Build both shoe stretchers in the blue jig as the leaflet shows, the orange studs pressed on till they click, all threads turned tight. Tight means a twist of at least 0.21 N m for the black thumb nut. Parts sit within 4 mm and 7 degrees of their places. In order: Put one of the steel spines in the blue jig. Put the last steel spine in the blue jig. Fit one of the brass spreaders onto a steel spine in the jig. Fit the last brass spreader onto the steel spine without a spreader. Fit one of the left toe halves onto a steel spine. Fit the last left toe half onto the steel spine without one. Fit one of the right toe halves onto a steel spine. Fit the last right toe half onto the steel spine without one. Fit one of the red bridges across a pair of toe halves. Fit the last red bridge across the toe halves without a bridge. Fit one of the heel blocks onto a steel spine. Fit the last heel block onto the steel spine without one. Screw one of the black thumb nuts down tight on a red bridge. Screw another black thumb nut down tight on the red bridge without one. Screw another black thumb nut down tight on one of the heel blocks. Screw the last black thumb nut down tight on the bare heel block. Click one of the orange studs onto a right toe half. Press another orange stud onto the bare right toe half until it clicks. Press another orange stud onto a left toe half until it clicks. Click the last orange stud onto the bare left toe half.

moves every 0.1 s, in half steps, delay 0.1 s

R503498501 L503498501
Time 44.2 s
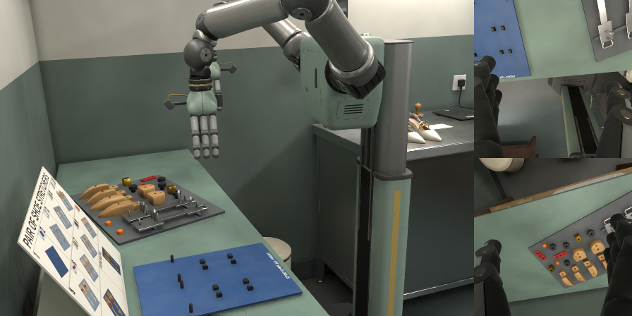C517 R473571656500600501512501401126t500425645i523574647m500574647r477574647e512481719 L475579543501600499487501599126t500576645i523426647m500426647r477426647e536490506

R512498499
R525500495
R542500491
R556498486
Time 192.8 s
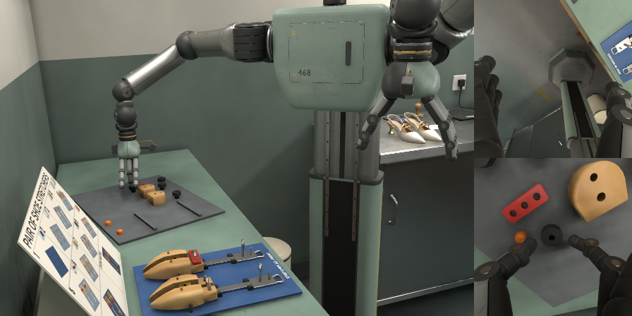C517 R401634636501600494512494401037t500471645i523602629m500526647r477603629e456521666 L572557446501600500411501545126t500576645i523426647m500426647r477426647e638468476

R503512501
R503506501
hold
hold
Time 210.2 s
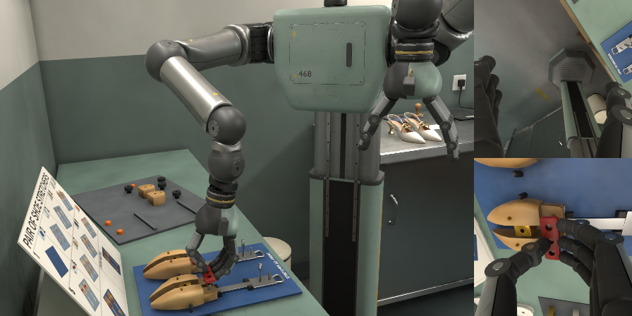C517 R480627471480598495594521529007t500488643i523513646m500513645r477513645e457522528 L572557446501600500411501545126t500576645i523426647m500426647r477426647e639468476

hold
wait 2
R498498504
R496498505
hold
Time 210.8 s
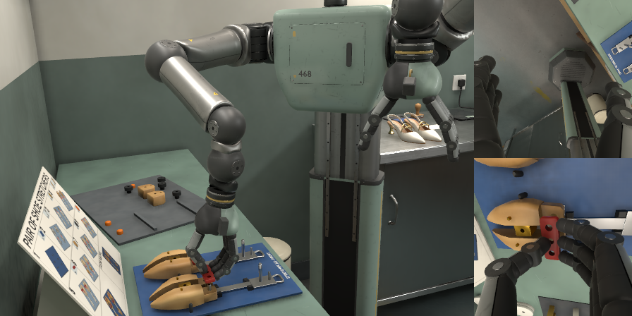C517 R479627471480598495594521529007t500488643i523513646m500513645r477513645e457522528 L572557446501600500411501545126t500576645i523426647m500426647r477426647e638468476

hold
hold
R502500503499500503500
R503500505497498507500
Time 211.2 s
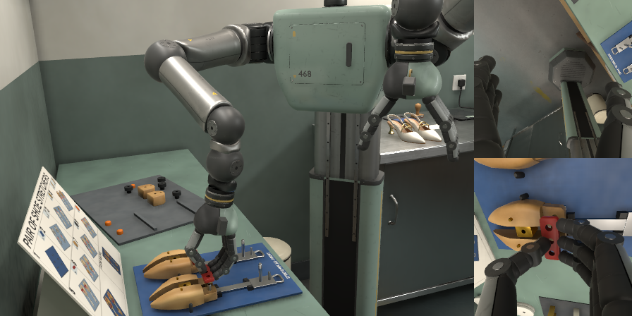C517 R479627471479598495593521529007t500488643i523513646m500513645r477513645e457522528 L572557446501600500411501545126t500576645i523426647m500426647r477426647e638468476

R502502506496498508500
R499504506
R499504506
R499504503
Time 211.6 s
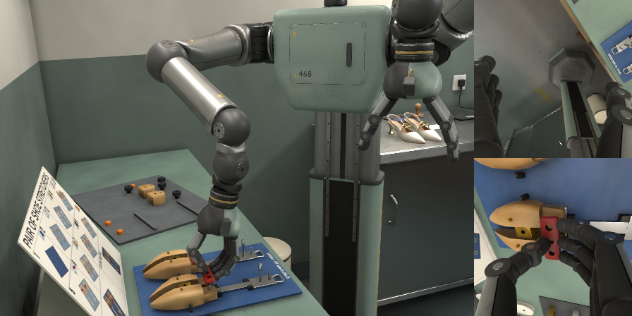C517 R479628472476597493592525529007t500488643i523513646m500513645r477513645e457523528 L572557446501600500411501545126t500576645i523426647m500426647r477426647e638468476

hold
R499502503t500523486r500493498
R499502503
R499502503
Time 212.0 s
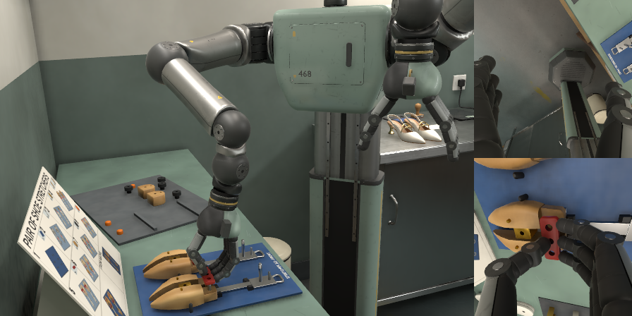C517 R479629472476597493592525529007t500488643i523513646m500513645r477513646e458523528 L572557446501600500411501545126t500576645i523426647m500426647r477426647e638468476

R499502503
R499504503
R499506503e508500494
hold
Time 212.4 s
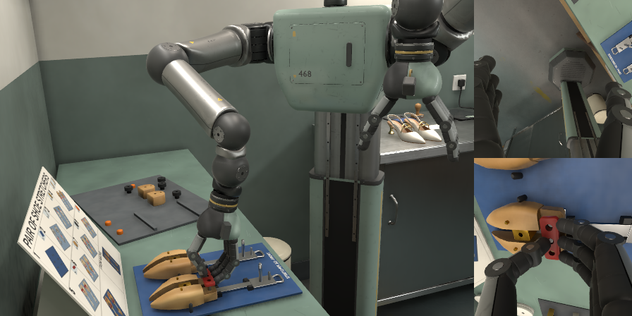C517 R479630472476597493592525529007t500488643i523513646m500513645r477513646e458523527 L572557446501600500411501545126t500576645i523426647m500426647r477426647e638468476

R501502502
hold
R499500503
R499502503
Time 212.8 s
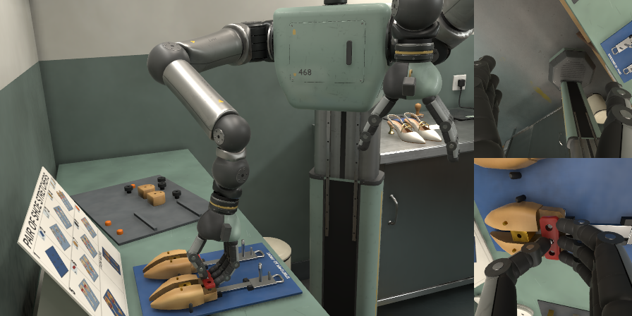C517 R479631472476597493592525529007t500488643i523513646m500513645r477513646e458523527 L572557446501600500411501545126t500576645i523426647m500426647r477426647e638467476

hold
R501502504
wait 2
R502504503t500518489i500493497m500494498r500494498
R502506503t500507497i500497499m500498499r500498499
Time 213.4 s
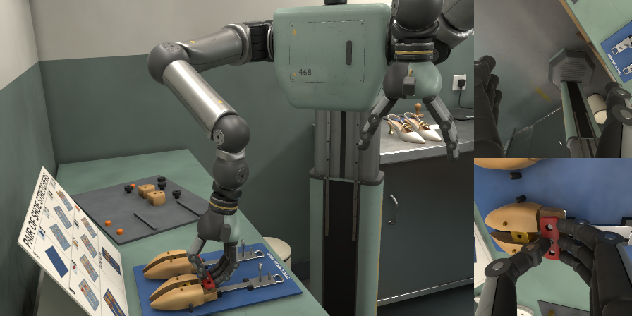C517 R479631472476597493592525529007t500488643i523513646m500513646r477513646e458524527 L572557446501600500411501545126t500576645i523426647m500426647r477426647e638467476

R501506504t500499500i500501500m500501500r500501500
R501508504
Rt500499500i500501500m500501500r500501500
R501504504t500499500i500501500m500501500r500501500
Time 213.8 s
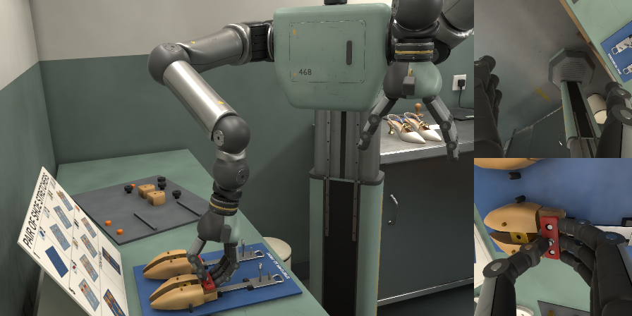C517 R479632472476597493592525529011t500486643i523514646m500514646r477515646e458524527 L572557446501600500411501545126t500576645i523426647m500426647r477426647e638467476

R501488504t500498500i500503500m500503500r500503500
R501472504m500502500r500502500
R497464514t500494500i500506500m500505500r500506500
R490464528502498499500t500490502i500509501m500509501r500509501
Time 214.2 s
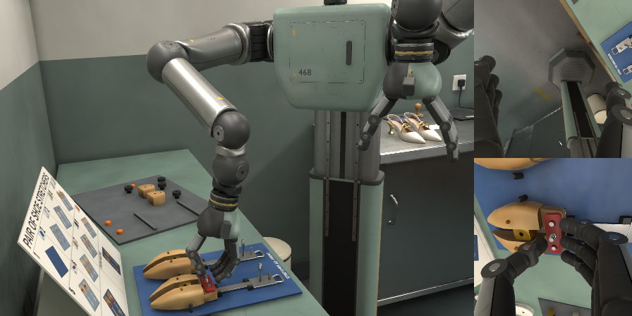C517 R479627473476597493592525529016t500483643i523517646m500517646r477517646e457521528 L572557446501600500411501545126t500576645i523426647m500426647r477426647e638467476

R480470552t500487502i500512501m500512501r500512501
R470476574502496496500t500485502i500513501m500513501r500513501
R462486594501494494500t500485501i500513500m500513500r500513500
R459494603501494494500t500487500i500511500m500512500r500512500
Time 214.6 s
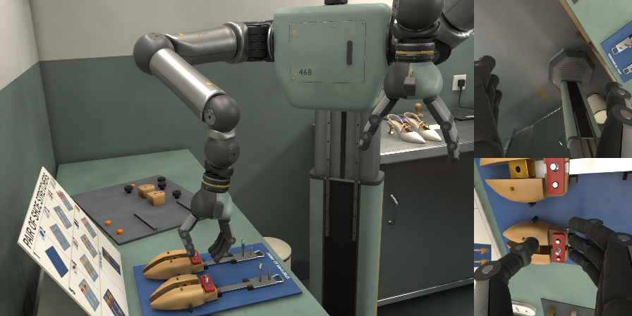C517 R474622487479597493592523532043t500469645i523531647m500530647r477531647e445518539 L572557446501600500411500545126t500576645i523426647m500426647r477426647e639467476

R460498608503494493500m500508500r500508500e436488583
R460498608503492493500
R460500605504494495500t500497500i500502500
R459500606504494495500
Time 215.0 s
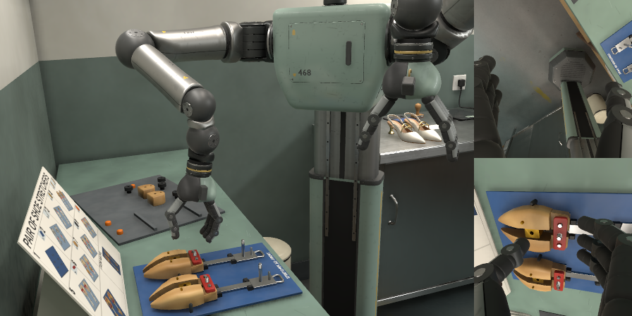C517 R465622510483598494591518537059t500461645i523538647m500538647r477538647e431516560 L572557446501600500411501545126t500576645i523426647m500426647r477426647e638467476

R460500605503494493500
R460500605501494494500
R460500605502492496500
R461498606504492495500
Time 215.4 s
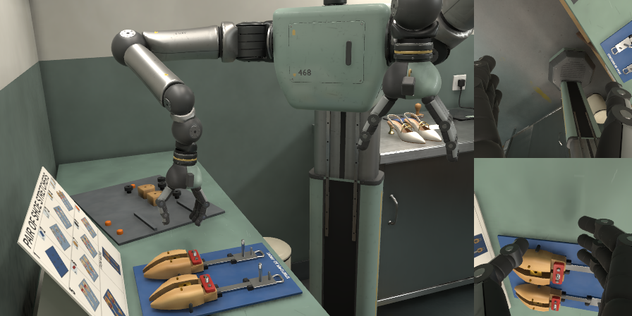C517 R456622533488599494590514542060t500460645i523538647m500538647r477538647e423517587 L572557446501600500411501545126t500576645i523426647m500426647r477426647e638467476

R460498605504494495500
R460500605504494495500
R462500604502494496500
R460498605502494496500
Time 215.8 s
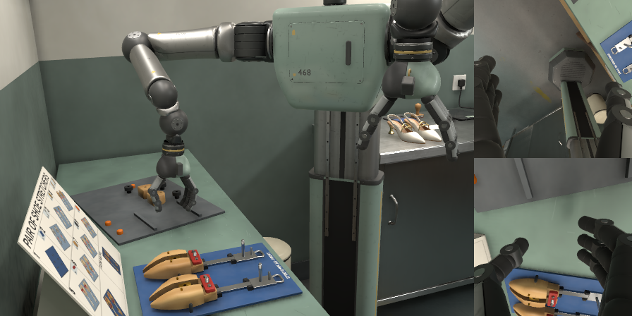C517 R447622556492600496588509547060t500460645i523538647m500538647r477538647e426519620 L572557446501600500411501545126t500576645i523426647m500426647r477426647e638467476

R462498604504494495500
R461500606504494495500
R460500608502494496500
R460498608502492496500
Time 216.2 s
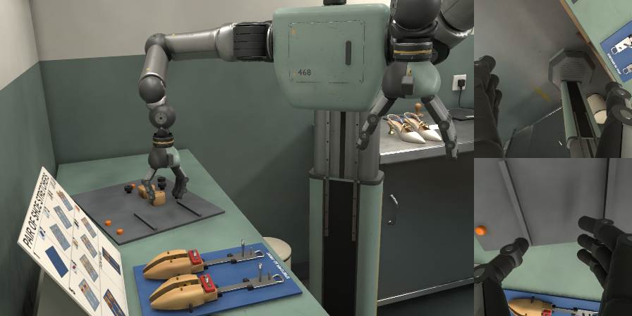C517 R438622579496600497586505551060t500460645i523538647m500538647r477538647e439521648 L572557446501600500411501545126t500576645i523426647m500426647r477426647e638467475

R460502605505492497500e566504579
R464506603505494497500e558496560
R468512587502494496500e542482539
R472518575503494498500e526480524
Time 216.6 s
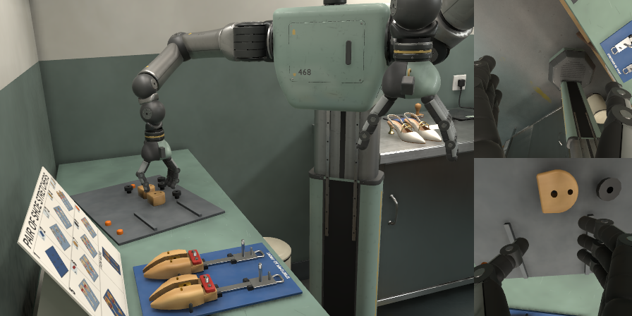C517 R430624600500600500583500555060t500460645i523538647m500538647r477538647e453520663 L572557446501600500411501545126t500576645i523426647m500426647r477426647e638467475

R482524551
R491524526
R498516511500500500500
hold
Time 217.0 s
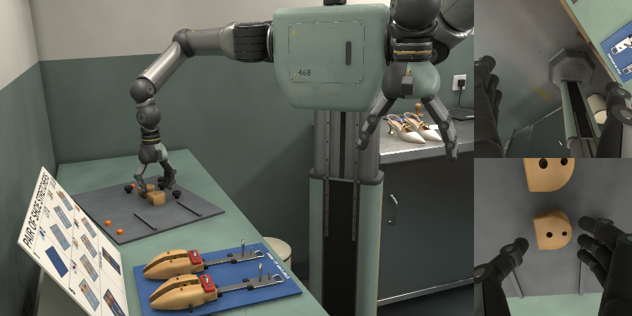C517 R427629608501600501582499557060t500460645i523538647m500538647r477538647e454518664 L572557446501600500411501545126t500576645i523426647m500426647r477426647e638468475

hold
hold
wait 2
R504498499
R505498497
